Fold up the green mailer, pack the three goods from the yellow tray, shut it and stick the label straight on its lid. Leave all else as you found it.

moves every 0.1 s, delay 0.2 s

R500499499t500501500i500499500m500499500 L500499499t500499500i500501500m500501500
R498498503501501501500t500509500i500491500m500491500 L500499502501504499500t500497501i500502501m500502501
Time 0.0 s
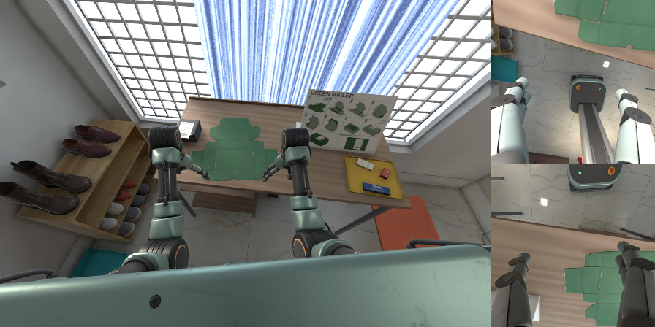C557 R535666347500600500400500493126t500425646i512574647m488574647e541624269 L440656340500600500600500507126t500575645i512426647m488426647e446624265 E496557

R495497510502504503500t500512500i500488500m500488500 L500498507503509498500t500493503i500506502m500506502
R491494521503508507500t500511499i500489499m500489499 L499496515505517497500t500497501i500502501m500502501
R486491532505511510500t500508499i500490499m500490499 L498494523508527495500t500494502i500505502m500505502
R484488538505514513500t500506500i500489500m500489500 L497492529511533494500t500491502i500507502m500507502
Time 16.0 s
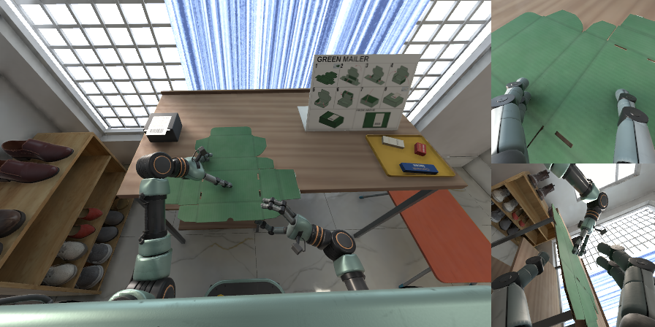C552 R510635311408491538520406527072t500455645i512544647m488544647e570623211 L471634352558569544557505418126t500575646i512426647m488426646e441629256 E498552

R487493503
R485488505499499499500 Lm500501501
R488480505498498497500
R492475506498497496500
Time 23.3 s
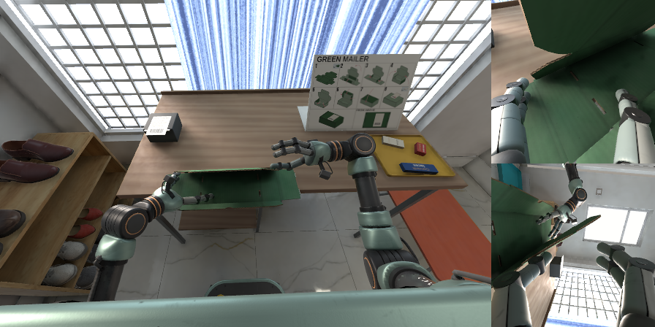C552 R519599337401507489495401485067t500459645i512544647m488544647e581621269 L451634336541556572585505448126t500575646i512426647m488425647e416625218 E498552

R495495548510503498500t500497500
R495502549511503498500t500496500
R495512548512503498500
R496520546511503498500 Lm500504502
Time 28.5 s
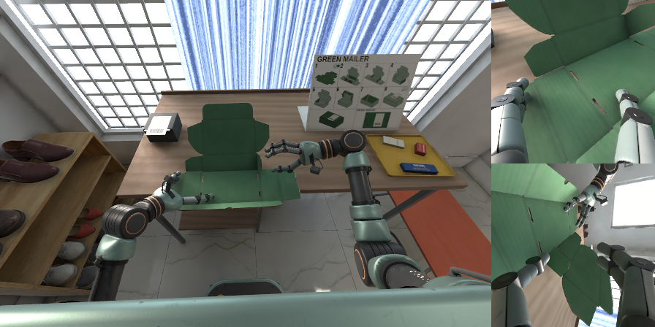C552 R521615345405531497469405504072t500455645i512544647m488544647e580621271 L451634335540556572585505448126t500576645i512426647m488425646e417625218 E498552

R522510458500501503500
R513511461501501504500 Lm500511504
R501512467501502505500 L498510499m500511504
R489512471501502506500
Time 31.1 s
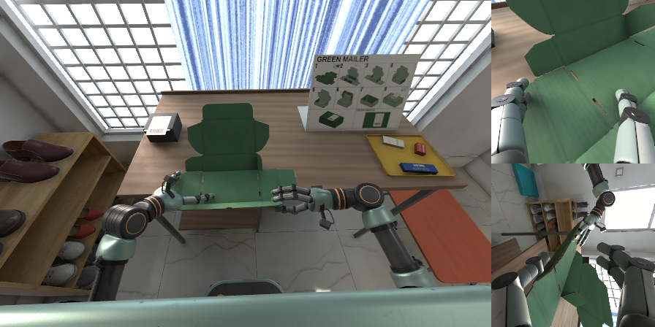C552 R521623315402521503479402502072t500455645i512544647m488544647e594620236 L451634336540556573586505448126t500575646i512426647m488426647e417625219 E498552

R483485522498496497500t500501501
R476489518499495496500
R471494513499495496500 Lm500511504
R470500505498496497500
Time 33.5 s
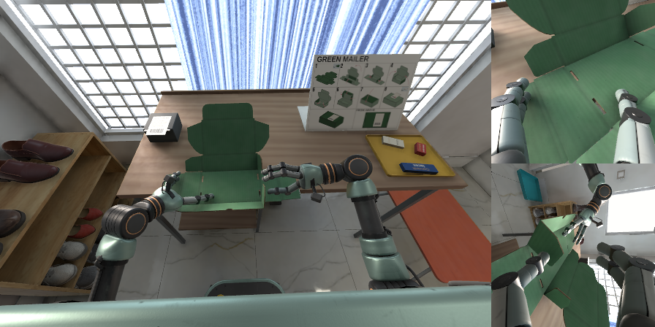C552 R515615326403526496474403503072t500455645i512544647m488544647e581625254 L451634336540556573586505448126t500575646i512426647m488426647e417625218 E498552

R500500503 L500510502 B498501500
R501500504 L500510504t500495502 B495501501
R501499506 L500510506 B493501501
R502499508 L501510508 B492502501
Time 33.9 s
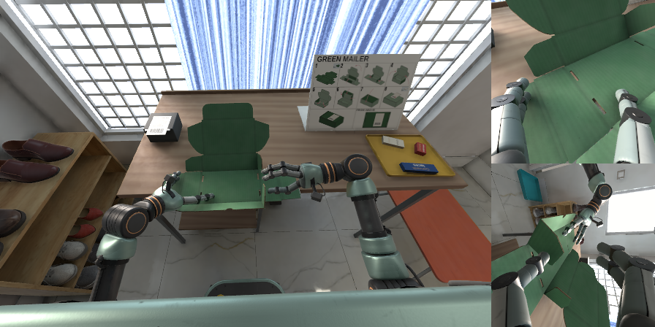C552 R515615327403525496474403504072t500455645i512544647m488544647e581625255 L451634336540556572586505448126t500575646i512426647m488426647e417626219 E498552

R502500509 L502510509 B491502501
R502500511 L502510510m500510503 B490503501
R502499512 L502510511 B488503501
R502500513 L503510513m500509503 B487503501
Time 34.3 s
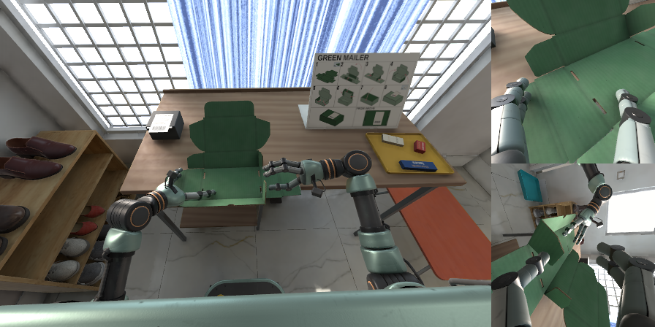C552 R516615330403526496474403503072t500455645i512544647m488544647e581625258 L452634340540556573585506448126t500576645i512426647m488427647e421627223 E498552

R503499513 L503510514 B486503501
R504500514500501500500 L503510514 B486503501
R504500515 L504510515497500500500 B485503502
R503500516 L504510516 B484504502
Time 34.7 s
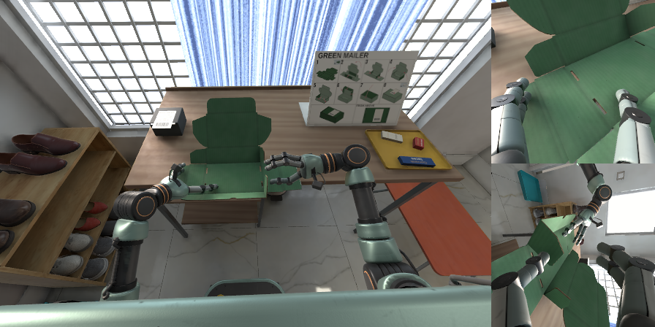C552 R518615336403525496474403503072t500455645i512544647m488544647e580624263 L454634346540556572585506448126t500576645i512426647m488427647e426629229 E498552

R503499516 L504511516m500508503 B484504502
R503499516 L504511516498500500500 B484504501
R503500515 L504511515 B484503502
R504500515500501499500 L504511515 B484503502
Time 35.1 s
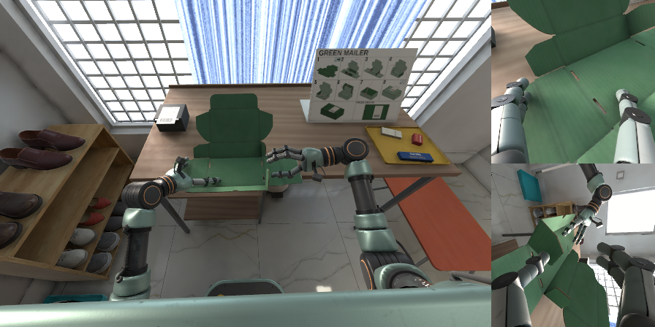C552 R520615343403525497475403504072t500455645i512544647m488544647e580623269 L456634353541556572585506448126t500576645i512426647m488427647e431630237 E498552

R504500515 L504510514 B485503502
R503500514 L503510513m500507503 B486504501
R502499513 L503511512 B487504501
R502499512 L503511511 B487503501
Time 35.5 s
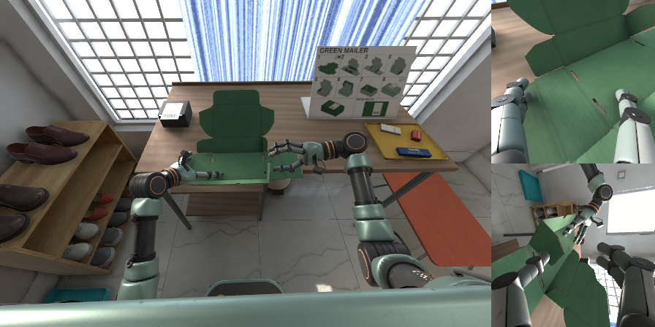C552 R522615349403526498474404504072t500455645i512544647m488544647e579621274 L457634360541556572585506447126t500575646i512426647m488427647e434631244 E498552

R502499510 L502511509497500500500m500507502 B489502501
R502500509 L502511508m500506502 B490502501
R501500507500501500500 L502511506t500495502 B492502501
R501500506 L501511504m500506502 B494501501
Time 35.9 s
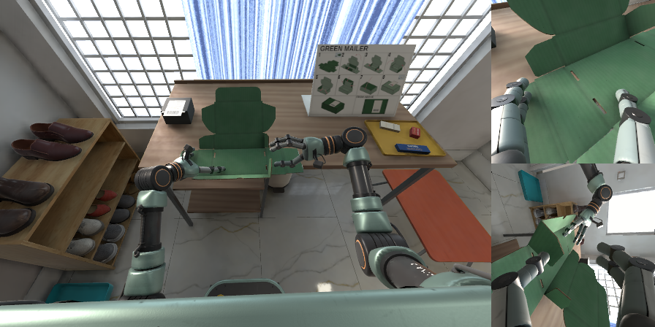C552 R523615354403526498474403504072t500455645i512544647m488544647e578619278 L459634365541556572585506447126t500575646i512426647m488427647e437630249 E498552

R501500505 L500511502 B496501501
L500511500 B497501500
R499499501 Lm500506501
L499511498
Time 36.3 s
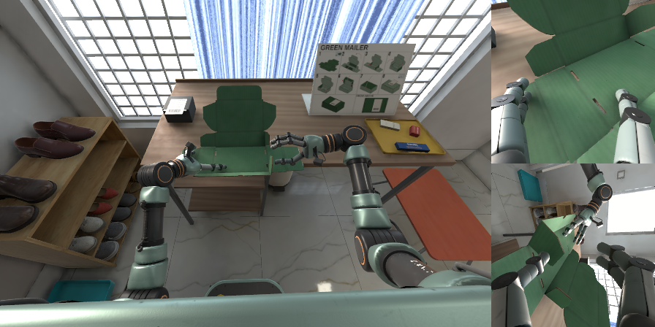C552 R524615356403526498474403504072t500455645i512544647m488544647e578618280 L460634367541556572585506447126t500575646i512426647m488427647e438630251 E498552

Lm500506501
hold
Lt500496501m500505502
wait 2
R500494500496503497500t500509500i500492500m500492500 L499500500500500500500t500490501i500508500m500511501
R502487500492507494500t500512500i500488500m500488500 Lt500487500i500512500m500513500
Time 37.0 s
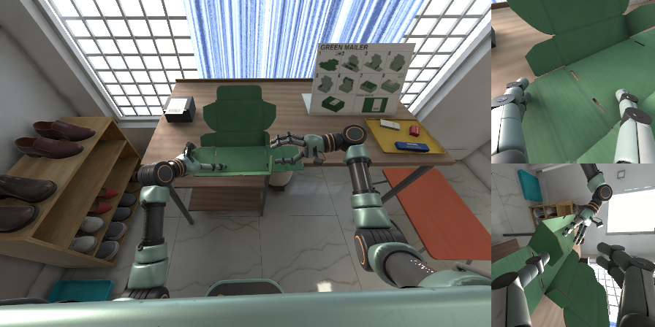C552 R524615356403526498474403504072t500455645i512544647m488544647e578617280 L460634367541556572585505447126t500575645i512426647m488427646e438630251 E498552

R501479500487511490500t500512500i500488500m500488500 Lt500487500i500511500m500512500
R499475500482515488500t500506500i500496500m500496500 Lt500491500i500511500m500512500
R492477503479517487500t500502500i500498500m500498500 Lt500493500i500511500m500514501
R482483506478518486500t500506499i500495499m500495499 Lt500494500i500511500m500514501
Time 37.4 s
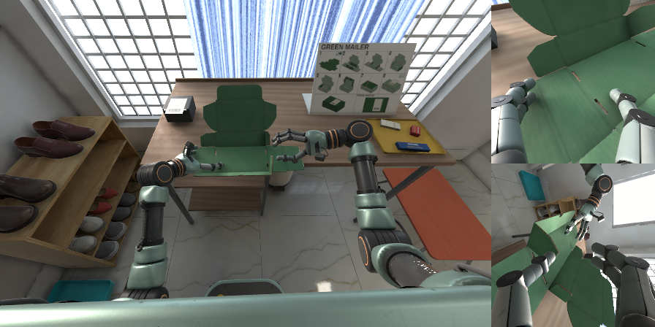C552 R525610356406534504467407518051t500465645i512534647m488534647e580617279 L460634367541555572585506447111t500564645i512438647m488435646e438630250 E498552

R471493511478517487500t500513497i500489498m500489498 Lt500494500i500511500m500514501
R463504515478517487500t500502500i500498500m500498500 Lt500494500i500504500m500513501
R459516517478515488500t500495501i500503501m500503501 Lt500493500i500504500
R459526517478514489500 L501501499t500492500i500503500m500501500
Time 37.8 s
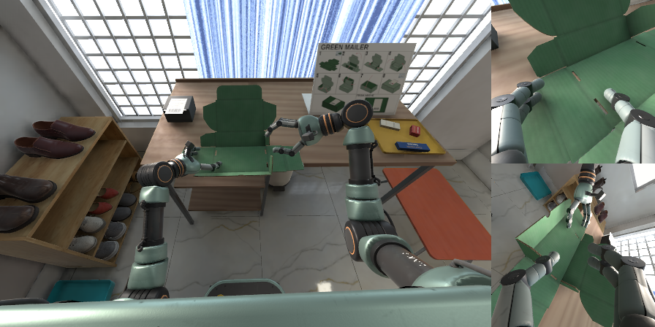C552 R518604360417554513460426554037t500473644i512528646m488528646e570616286 L459634367541555573585507448091t500556646i512451647m488445646e438630251 E498552

R467534514478513489500 L501497499t500500501m500503500
R476538512478513489500 L501491500500501500500t500501501i500503500m500505501
R487539509478512489500 L497481503505504504500t500499500i500505499m500508500
R496537506480511490500 L491474507511508509500t500495499i500506499m500508500
